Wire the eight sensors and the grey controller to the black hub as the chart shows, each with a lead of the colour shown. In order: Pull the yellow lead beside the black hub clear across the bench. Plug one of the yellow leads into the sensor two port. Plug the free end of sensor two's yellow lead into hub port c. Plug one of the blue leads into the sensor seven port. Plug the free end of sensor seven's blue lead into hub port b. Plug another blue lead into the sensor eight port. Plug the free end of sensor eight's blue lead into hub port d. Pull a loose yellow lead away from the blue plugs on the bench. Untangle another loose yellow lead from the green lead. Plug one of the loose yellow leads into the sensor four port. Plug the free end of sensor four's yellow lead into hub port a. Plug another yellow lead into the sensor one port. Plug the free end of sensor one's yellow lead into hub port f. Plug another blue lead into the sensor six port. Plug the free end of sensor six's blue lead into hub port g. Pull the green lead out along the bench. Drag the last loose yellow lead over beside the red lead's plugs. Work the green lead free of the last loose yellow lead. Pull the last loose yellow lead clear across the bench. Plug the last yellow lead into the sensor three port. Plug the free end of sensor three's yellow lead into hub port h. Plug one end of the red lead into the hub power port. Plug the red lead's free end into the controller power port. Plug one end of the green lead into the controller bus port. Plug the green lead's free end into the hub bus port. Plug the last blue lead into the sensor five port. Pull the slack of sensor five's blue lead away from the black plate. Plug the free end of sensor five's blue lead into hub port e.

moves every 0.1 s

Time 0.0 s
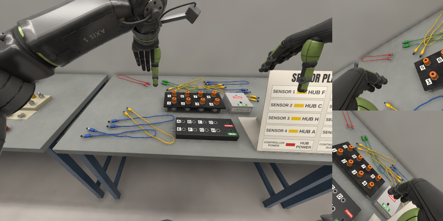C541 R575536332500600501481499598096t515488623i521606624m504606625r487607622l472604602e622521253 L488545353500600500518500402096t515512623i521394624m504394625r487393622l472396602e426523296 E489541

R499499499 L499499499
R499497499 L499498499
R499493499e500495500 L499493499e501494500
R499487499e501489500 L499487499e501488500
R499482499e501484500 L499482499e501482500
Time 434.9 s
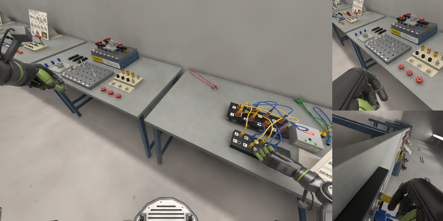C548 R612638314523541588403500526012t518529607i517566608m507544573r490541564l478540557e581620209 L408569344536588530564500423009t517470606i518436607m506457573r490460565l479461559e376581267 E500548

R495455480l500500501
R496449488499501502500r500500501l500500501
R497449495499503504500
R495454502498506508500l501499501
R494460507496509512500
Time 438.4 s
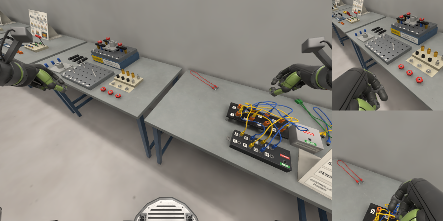C548 R590569341472591530556489582011t518529607i517566608m507544574r490540566l479539559e623579261 L408569344536588530564500423010t517471607i518436608m506457574r490460566l478461560e376581267 E500548

R496499507497509511500
R497499504497506508500e498497508
R499499501499504504500e501496502
hold
R500499499500500500500
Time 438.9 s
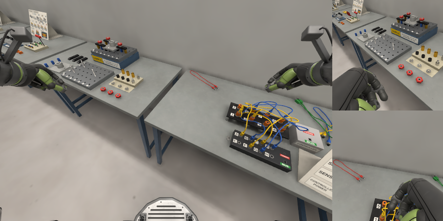C548 R588568344464588531565500576011t518529607i517566608m507544574r490540566l479539559e622579264 L408569344536588530564500423010t517471607i518436608m506457574r490460566l478461560e376581266 E500548

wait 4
R500499498
hold
R500499498
hold
hold
hold
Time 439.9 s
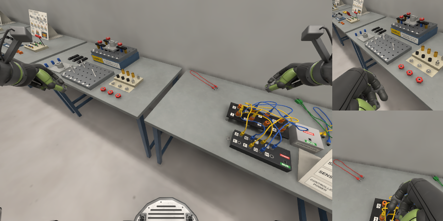C548 R588568343464588531565500576011t518529607i517566608m507544574r490540566l479539559e622579264 L408569344536588530564500423010t517471607i518436608m506457574r490460566l478461560e376581267 E500548

B502498496
B506495489
B510492481
B514489473
B518485465
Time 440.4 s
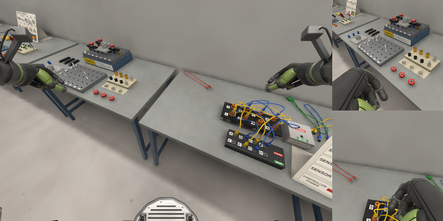C548 R588568344464588531565500576011t518529607i517566608m507544574r490540566l479539559e622579265 L408569344536588530564500423010t517471607i518436608m506457574r490460566l478461560e376581267 E500548

B522481458
B525478452
B527476446
B530473440
B533471434
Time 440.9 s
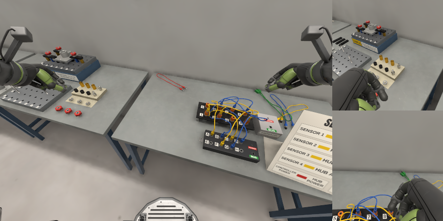C548 R588568344464588530565500576011t518529607i517566608m507544574r490540566l479539559e622579265 L408569344536588530564500423010t517471607i518436608m506457574r490460566l478461560e376581267 E500548

B535469430
B537466426
B539465423
B540464420
B540463418
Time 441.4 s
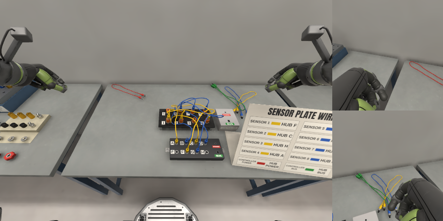C548 R588568343464588530565500576011t518529607i517566608m507544574r490540566l479539559e622579264 L408569344536588530564500423010t517471607i518436608m506457574r490460566l478461560e376581266 E500548

B540462418
B541462418
B540463419
B539463420
B539464422
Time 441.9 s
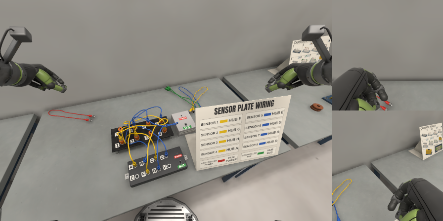C548 R588568343464588530565500576011t518529607i517566608m507544574r490540566l479539559e622579264 L408569344536588530564500423010t517471607i518436608m506457574r490460566l478461560e376581266 E500548

B538466425
B535468429
B533470433
B531472438
B529475443
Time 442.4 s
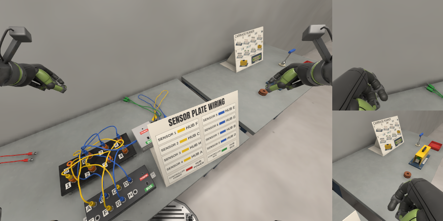C548 R588568343464588530565500576011t518529607i517566608m507544574r490540566l479539559e622579264 L408569344536588530564500423010t517471607i518436608m506457574r490460566l478461560e375581266 E500548

B525478450
B522481456
B519484464
B515488471
B511491479
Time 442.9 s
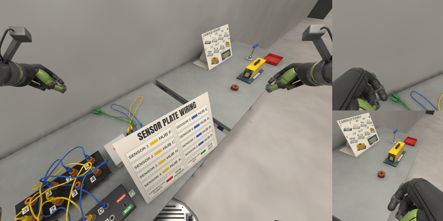C548 R588569343464588530565500576011t518529607i517566608m507544574r490540566l479539559e621579264 L408569344536589530564500423010t517471607i518436608m506457574r490460566l478461560e375581266 E500548

B507494486
hold
hold
hold
hold
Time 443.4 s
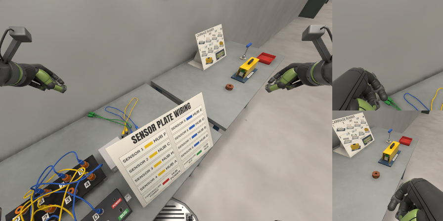C548 R588568343464588531565500576011t518529607i517566608m507544574r490540566l479539559e622579264 L408569344536588530564500423010t517471607i518436608m506457574r490460566l478461560e376581266 E500548

hold
hold
hold
hold
hold
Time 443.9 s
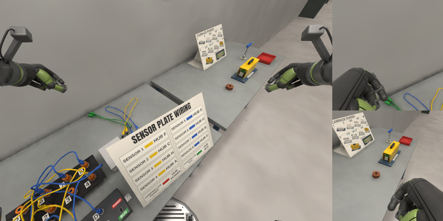C548 R588568343464588530565500576011t518529607i517566608m507544574r490540566l479539559e621579264 L408569344536588530564500423010t517471607i518436608m506457574r490460566l478461560e376581266 E500548

L499508503499504503500
L500518509499508506500
L500526512498511509500
L500530514498512511500
L500532515498513511500
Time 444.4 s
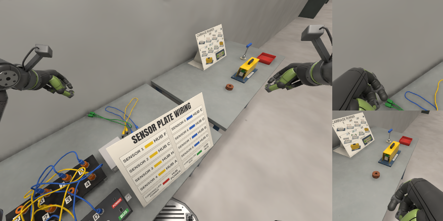C548 R588568343464588530565500576011t518529607i517566608m507544574r490540566l479539559e622579264 L408579349528593522551505414010t517471607i518436608m506457574r490460566l478461560e376583265 E500548

L500532514497514511500
L500532514498513511500
R500499499 L500532515498513511500
L500532515498513511500
L500531515498513511500
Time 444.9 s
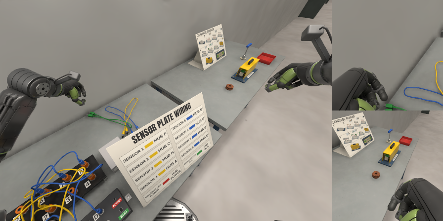C548 R588568344464588531565500576011t518529607i517566608m507544574r490540566l479539559e622579264 L407598358512599512526508404010t517471607i518436608m506457574r490460566l478461560e378587266 E500548

L500532514498513511500
L500532514498514511500
L500532514498514511500
L500531514498513511500
L501532514498513511500
